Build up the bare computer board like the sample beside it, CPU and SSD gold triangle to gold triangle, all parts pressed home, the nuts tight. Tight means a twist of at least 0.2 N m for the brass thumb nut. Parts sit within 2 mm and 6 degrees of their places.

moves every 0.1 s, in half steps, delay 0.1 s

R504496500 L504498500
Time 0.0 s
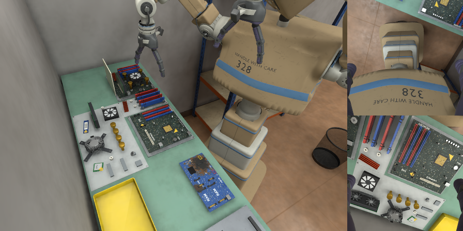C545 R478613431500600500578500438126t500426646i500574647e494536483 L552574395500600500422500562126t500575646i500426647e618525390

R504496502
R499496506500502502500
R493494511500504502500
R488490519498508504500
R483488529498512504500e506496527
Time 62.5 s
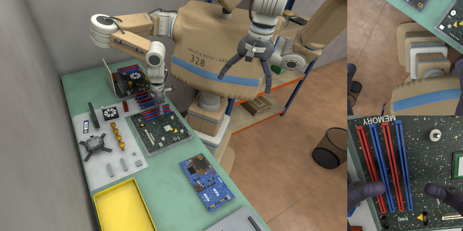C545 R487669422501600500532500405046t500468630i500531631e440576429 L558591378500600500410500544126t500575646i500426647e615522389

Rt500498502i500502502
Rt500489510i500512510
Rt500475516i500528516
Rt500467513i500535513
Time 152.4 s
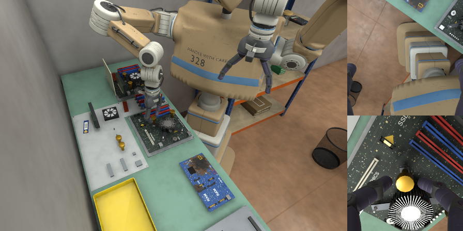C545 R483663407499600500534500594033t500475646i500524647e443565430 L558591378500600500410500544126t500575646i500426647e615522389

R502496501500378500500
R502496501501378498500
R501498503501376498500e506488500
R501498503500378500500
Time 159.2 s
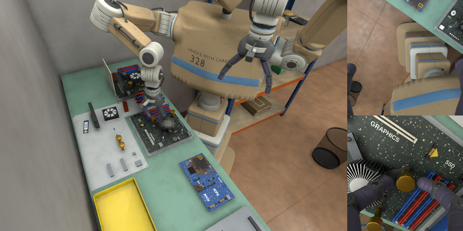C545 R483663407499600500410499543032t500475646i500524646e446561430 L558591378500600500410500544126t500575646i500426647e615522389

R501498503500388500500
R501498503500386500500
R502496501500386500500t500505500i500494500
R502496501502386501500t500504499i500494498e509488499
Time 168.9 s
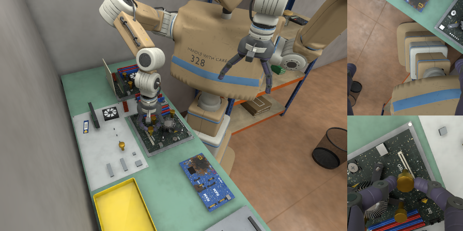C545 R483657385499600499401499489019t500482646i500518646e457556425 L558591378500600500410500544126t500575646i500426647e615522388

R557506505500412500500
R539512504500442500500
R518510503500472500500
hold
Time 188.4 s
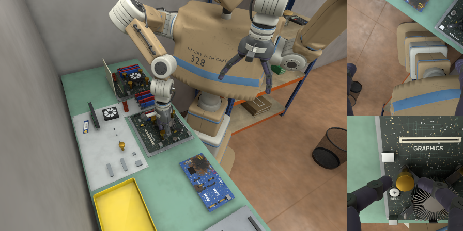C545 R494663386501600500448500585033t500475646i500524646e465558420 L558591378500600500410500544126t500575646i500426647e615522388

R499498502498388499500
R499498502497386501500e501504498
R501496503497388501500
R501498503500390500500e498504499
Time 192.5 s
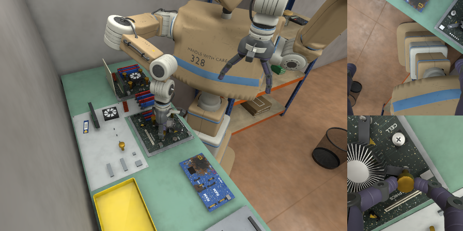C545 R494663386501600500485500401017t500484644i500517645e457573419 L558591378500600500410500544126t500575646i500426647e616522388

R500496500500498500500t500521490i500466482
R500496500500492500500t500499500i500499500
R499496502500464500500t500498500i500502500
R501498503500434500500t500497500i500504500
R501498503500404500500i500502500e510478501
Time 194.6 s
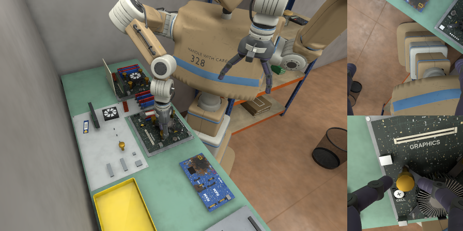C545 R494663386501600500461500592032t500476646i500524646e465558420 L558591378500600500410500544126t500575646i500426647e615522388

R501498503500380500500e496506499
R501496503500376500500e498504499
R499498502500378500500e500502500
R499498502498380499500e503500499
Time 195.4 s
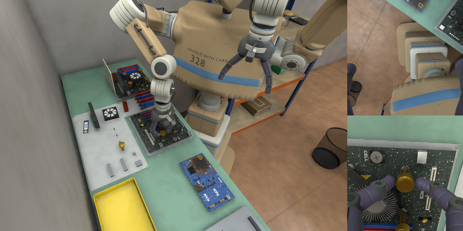C545 R494663386500600500418500443023t500480646i500519647e466557420 L558591378500600500410500544126t500575646i500426647e615522388

R501498503500454500500t500508497i500488496
R499498504500526500500t500525488i500464480
R499498502500588500500t500537476i500449460
R499496502501616498500i500449459
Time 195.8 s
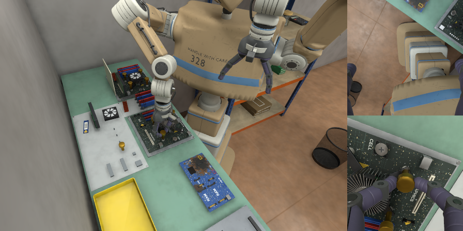C545 R494663386500600500424500435018t500483646i500517646e468556420 L558591378500600500410500544126t500575646i500426647e615522388

R501496503500620500500t500536477i500450461
R501496503500622500500i500449461
R501496503500622500500t500536477i500449460
R501496504500624500500i500448459
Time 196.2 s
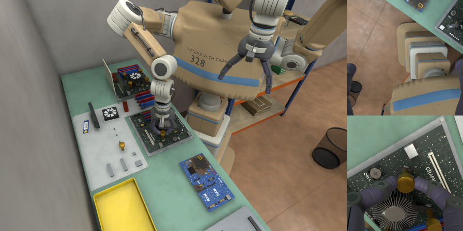C545 R494663386500600500401500517017t500484645i500517646e463561419 L558591378500600500410500544126t500575646i500426647e616522388

R501496504500622500500
R501496503501622498500
R501496503501620498500
R501496503500622500500e492518498
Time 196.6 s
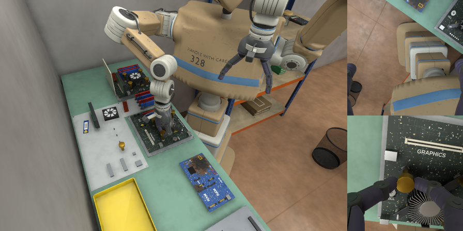C545 R494664386501600500452501588017t500484645i500517646e459566419 L558591378500600500410500544126t500575646i500426647e616522388

R503496503502622501500
R503496503500620500500
R503496503500622500500
R503496503501624498500e498506499
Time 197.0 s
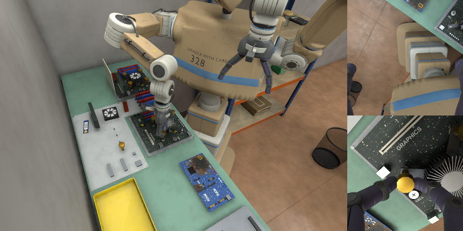C545 R494664386500600500537500593017t500483645i500517646e458571419 L558591378500600500410500544126t500575646i500426647e616522388

R503496503501624498500
R504496501500624500500e504494499
R502496501500622500500
R502496501500624500500e504496499
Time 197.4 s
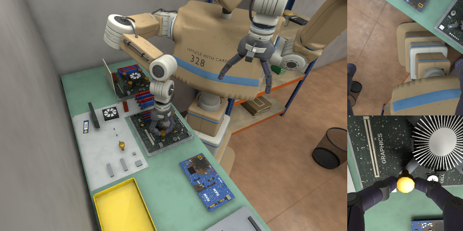C545 R494664386500600500596500528017t500483645i500517646e457572419 L558591378500600500410500545126t500575646i500426647e616522388

R502496501501624498500i500449460
R502496501501624498500e504496499
R502496501500626500500
R501496498500624500500e504496499
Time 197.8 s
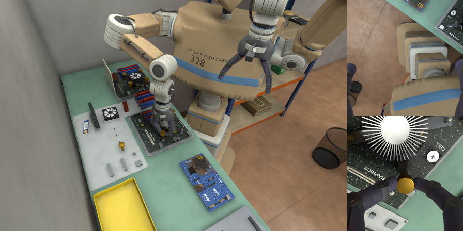C545 R494664387501600500582499443017t500484645i500517646e457572419 L558591378500600500410500544126t500575646i500426647e615522389

R499496497500616500500
R493494496499578502500t500535478i500451461
Rt500532480i500455465
Rt500523486i500464472
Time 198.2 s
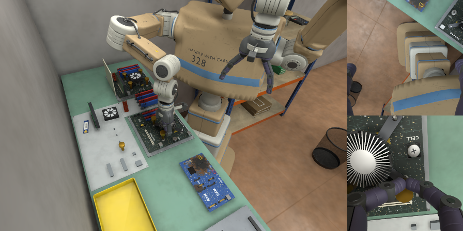C545 R498664387502600501531500405000t500494641i500504642e458573418 L559591378500600500410500544126t500575646i500426647e615522389

R471494493t500518491i500472481
Rt500515493i500475485
Rt500508497i500484491
R471494493t500494502i500503500
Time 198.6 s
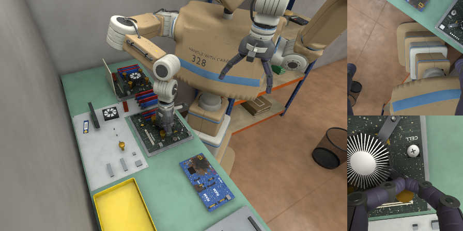C545 R498663387502600501530500405000t500493642i500504643e457573418 L559591378500600500410500544126t500575646i500426647e614522389

Rt500484504i500517503
Rt500483503i500520503
Rt500486503i500523504
Rt500495501i500519503
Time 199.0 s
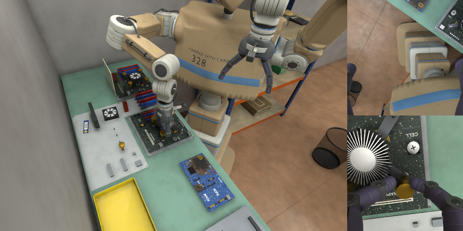C545 R495663386501600500529500404024t500478646i500519646e457573418 L559591378500600500410500544126t500575646i500426647e614522389

Ri500506500
R507492504t500499500
R505482504i500497500e501484503
R496474501500494500500i500498500
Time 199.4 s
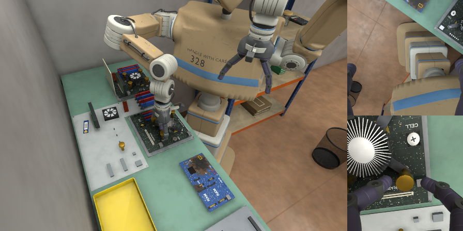C545 R494662386500600500530500404037t500474646i500528647e457572419 L558591378500600500410500544126t500575646i500426647e615522389

R472474496500458500500
R449478488500418500500
R440488486500398500500
R438494485500394500500e486476517
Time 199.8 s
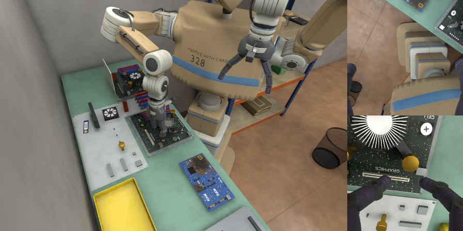C545 R487658384500600500564500423036t500474646i500527647e455567421 L558591378500600500410500544126t500575646i500426647e615522388

R436496482498392499500e489478515
R436498482498392499500e492482512
R436498484497392501500
R436496484497390501500e492498506
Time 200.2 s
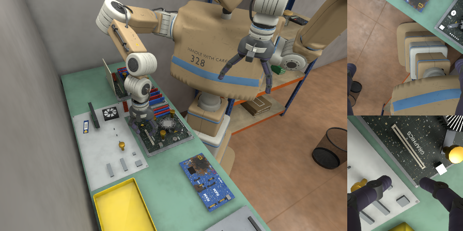C545 R473658380501600500600499492036t500474646i500527647e452563424 L558591378500600500410500544126t500575646i500426647e616522388

R438498485499390502500e489514501
R436502482499390502500e490522497
R436508482497392501500e489528496
R441516486497398501500e489534495
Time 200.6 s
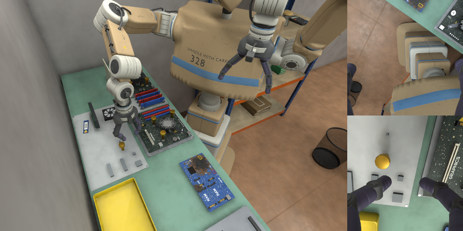C545 R460658376501600500576499565036t500474646i500527647e450564426 L558591378500600500410500544126t500575646i500426647e616522388

R459524491499426502500e492540491
R478526495499460502500e499536489
R492516500499482502500
R499504502
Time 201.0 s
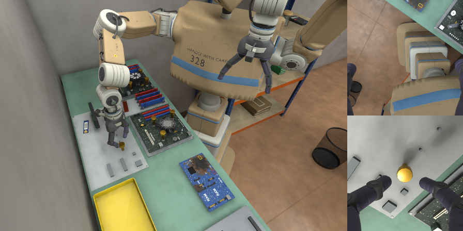C545 R452664374501600500539499592036t500474646i500527647e447571425 L558591378500600500410500544126t500575646i500426647e616522388

hold
hold
hold
hold
R501506503500488500500
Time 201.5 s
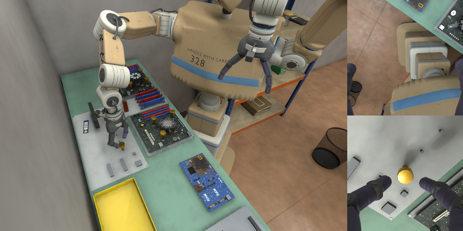C545 R452664374500600500538500592036t500474646i500527647e447572424 L558591378500600500410500544126t500575646i500426647e616522389

R501516503500478500500
R501524503498482499500
R501522503t500506500i500494500
R501514503i500488500
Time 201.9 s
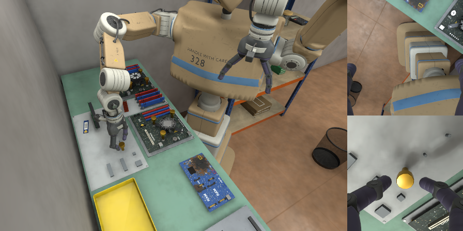C545 R452668374501600500528500596036t500474646i500526647e447573424 L558591378500600500410500544126t500575646i500426647e616522389

Rt500506500
Rt500506500i500494500
Rt500504499i500497499
Rt500508497i500489496
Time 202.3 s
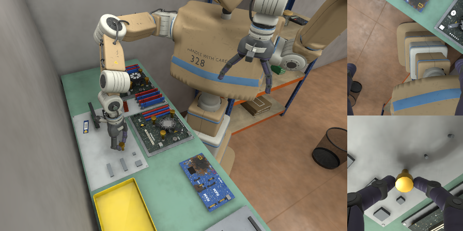C545 R452670374500600499528500596021t500480647i500518647e447575424 L558591378500600500410500544126t500575646i500426647e616522389

Rt500512495i500481492
Rt500513495i500480491
Rt500514495i500479491
hold
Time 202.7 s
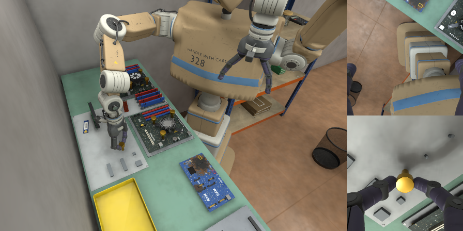C545 R452670374501600499528500596019t500482646i500517646e447575424 L558591378500600500410500544126t500575646i500426647e616522389

hold
R501482503
R503464503500498500500
R509442505500492500500
R517426507500480500500
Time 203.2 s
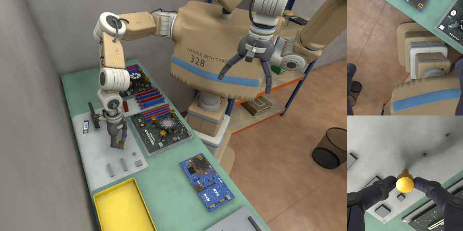C545 R452666374501600499528500596019t500482646i500517646e447572425 L558591378500600500410500544126t500575646i500426647e616522389

R539424516500452500500
R561434525500422500500
R578454532502400501500
R584476532502392501500
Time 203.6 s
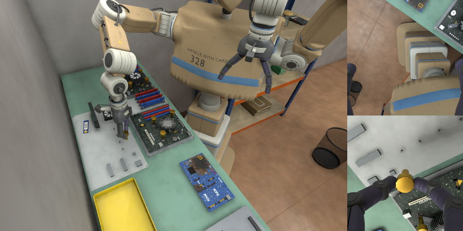C545 R459652377501600499494501600019t500482646i500517646e448561428 L558591378500600500410500544126t500575646i500426647e616522389

R586492533500390500500
R586496533500390500500e535468496
R587496535500388500500
R587496535500388500500
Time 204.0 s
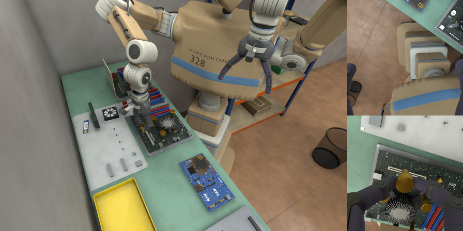C545 R477649383500600500424500565019t500482646i500517646e454553428 L558591378500600500410500544126t500575646i500426647e615522388

R586498535501390498500
R584498534501390498500
R584500532500392500500
R586504533500390500500
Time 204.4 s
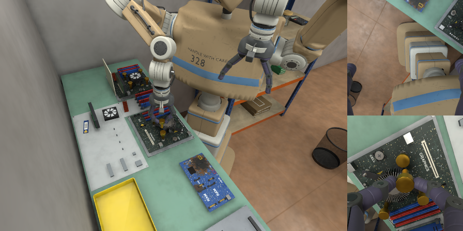C545 R495649390500600500401500490019t500482646i500517646e464548426 L558591378500600500410500544126t500575646i500426647e615522388

R580518531500394500500e564494484
R571532528501404498500
R548538521501436498500
R524534511501470498500
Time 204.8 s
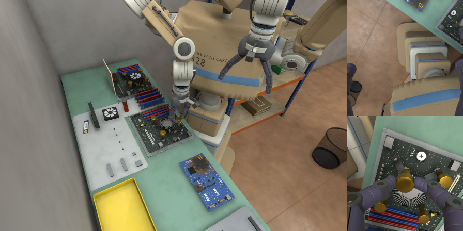C545 R512653396500600500436500423019t500482646i500517646e477547423 L559591378500600500410500544126t500575646i500426647e615522388

R506520506500490500500
R501506504
R499498504498500499500
hold
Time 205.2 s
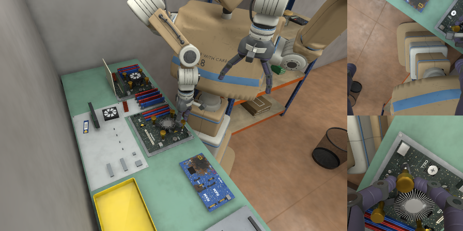C545 R515659398500600500447500415019t500482646i500517646e481550420 L558591378500600500410500544126t500575646i500426647e615522388

hold
R500500500502482501500
R501502498504462501500
R501502498504454501500
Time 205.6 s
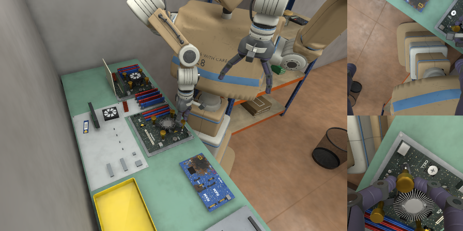C545 R515659398500600500451500413019t500482646i500517646e481550420 L558591378500600500410500544126t500575646i500426647e615522388

R498502499503458499500
R499504502503472499500e495512494
R499506502
R499508502
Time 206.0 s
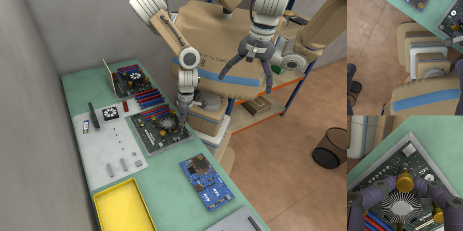C545 R515660397500600503478502402019t500482646i500517646e482551420 L559591378500600500410500544126t500575646i500426647e615522388

R499510502
R501508503
R499506502
hold
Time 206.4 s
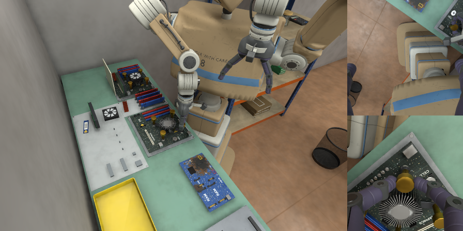C545 R515662397500600503479503402019t500482646i500517646e482553419 L558591378500600500410500544126t500575646i500426647e615522388

R499500502
hold
hold
R499500502500550500500t500516493i500477490
R497500501500598500500t500521490i500470485
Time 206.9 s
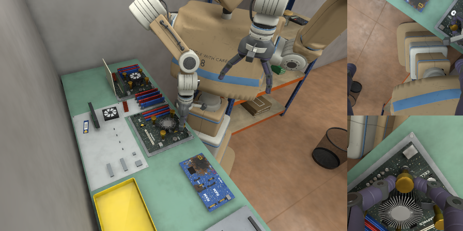C545 R515663397500600503479503402019t500482646i500517646e482553418 L558591378500600500410500544126t500575646i500426647e615522388

R497500501501618498500t500522490
R497500501500622500500i500469484
R499500504500620500500
R499500504499620502500
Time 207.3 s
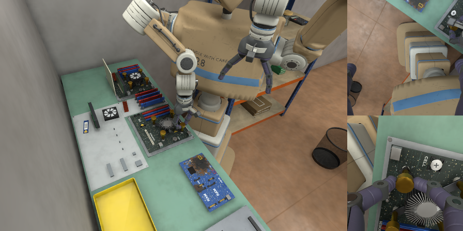C545 R515663397502600502416503446018t500482646i500517646e476558417 L558591378500600500410500544126t500575646i500426647e615522388

R499500504500622500500
R501500504500622500500
R501500504500622500500
R501500504500624500500
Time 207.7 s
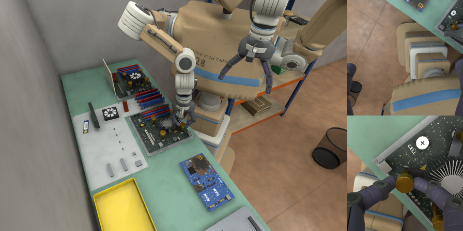C545 R515663397503600500404503529018t500482646i500517646e471562416 L558591378500600500410500544126t500575646i500426647e615522388

R503500505500624500500e495520494
R503500503502620501500
R503500503502620501500
R503500503500622500500
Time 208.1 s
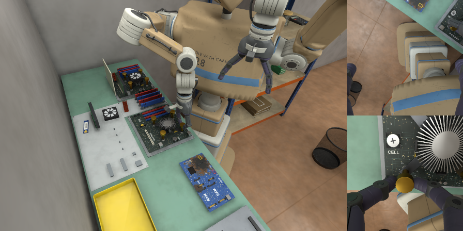C545 R515663397502600498463502593018t500482646i500517646e470566415 L558591378500600500410500544126t500575646i500426647e615522388

R503500503500622500500e502518494
R504500501500620500500
R504500501500622500500e511500497
R504500501500620500500
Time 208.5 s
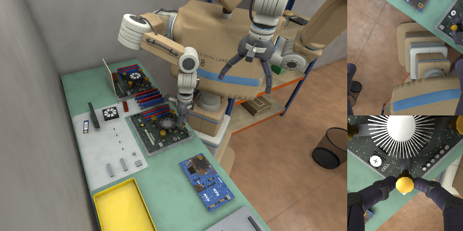C545 R515663398499600498548502588018t500482646i500517646e470570414 L558591378500600500410500544126t500575646i500426647e615522388

R504498501500624500500e511494499
R503498499500622500500
R503500499500622500500e505506497
R503500499500622500500e504498499
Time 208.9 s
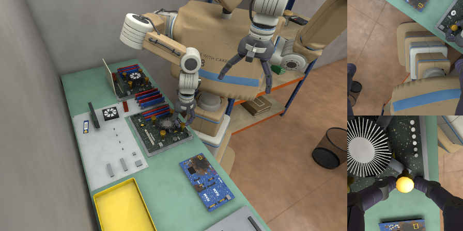C545 R515663398498600499598503519018t500482646i500517646e472570414 L558591378500600500410500544126t500575646i500426647e615522388

R501500498500622500500
R500500500500622500500e500500500
R500500500500620500500e496500501
R500500500498616499500
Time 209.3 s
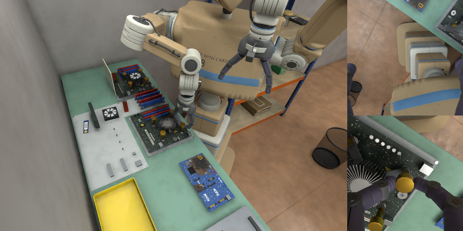C545 R515663397498600502577503437018t500482646i500517646e472570414 L558591378500600500410500544126t500575646i500426647e615522388

R500498500498574499500
R500498500500528500500
R500500500500506500500
hold
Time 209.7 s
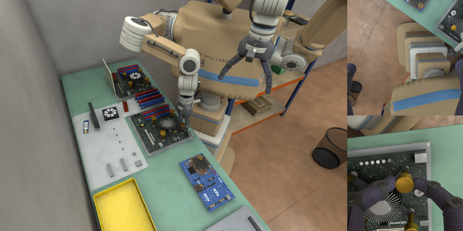C545 R515663397499600503533503406018t500482646i500516646e471571413 L558591378500600500410500544126t500575646i500426647e615522388

Rt500517493i500476490
R499496502496498499500t500506498i500492497
R499494502495492496500t500499500i500501500
R499496502497464497500t500497500i500503500
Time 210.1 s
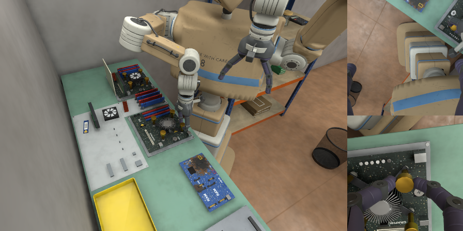C545 R515663397500600501534501406020t500481646i500517646e471571414 L558591378500600500410500544126t500575646i500426647e615522388

R499496502498432499500t500496500i500505500e503484503
R501496503500406500500t500495500i500507500
R501496504500390500500i500505500
R499498504500382500500e507480504
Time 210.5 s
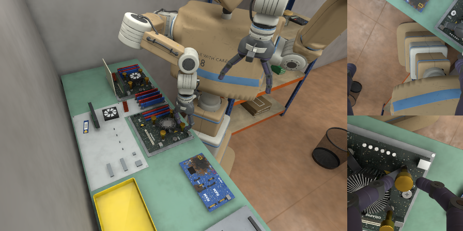C545 R515663397500600501577500437031t500476646i500523647e471569414 L558591378500600500410500544126t500575646i500426647e615522388

R499498502500384500500
R499498502500382500500
R501498503501382498500e509478505
R501498503499382497500
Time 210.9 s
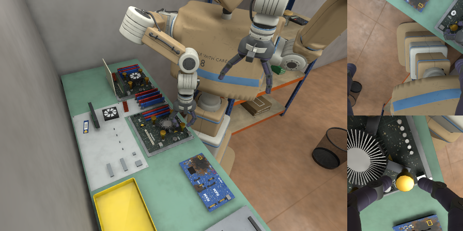C545 R515663397500600501598500517033t500474646i500524646e473565415 L558591378500600500410500544126t500575646i500426647e615522388

R499498502498380499500
R499498504500380500500
R499496502500380500500e515478507
R499496502498382499500
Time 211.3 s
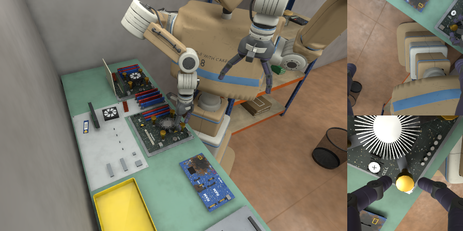C545 R515663397500600501550499587034t500474646i500524646e475560416 L558591378500600500410500544126t500575646i500426647e615522388

R499498502498382499500
R501498504500382500500e517480505
R499498502500382500500e511488504
R499498502500380500500
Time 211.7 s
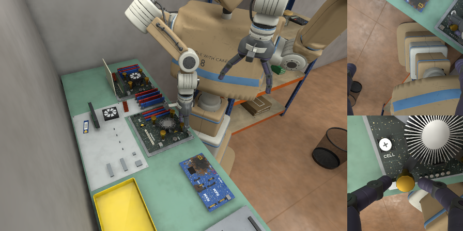C545 R515663397500600501466500594034t500474646i500524646e478556418 L558591378500600500410500544126t500575646i500426647e615522388

R499498502500382500500e500500500
R501496503498382499500e494504498
R499498502499382497500
R499498504501380498500e496500501
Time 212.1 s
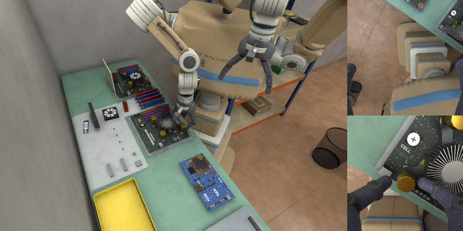C545 R515663397500600500406500534034t500474646i500524646e479555418 L558591378500600500410500544126t500575646i500426647e615522388

R501498503500382500500
R499498502498382499500e498504499
R499496502498382499500t500507500i500494500
R499498502500380500500t500505498i500494498
